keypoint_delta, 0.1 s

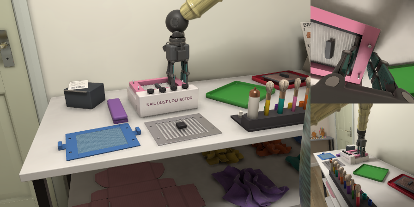R 79 311 1034, 0 100 0, 95 0 30, 41. Base. Camera 387, -2 37 93, 100 4 0

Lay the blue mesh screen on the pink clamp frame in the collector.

R499493499
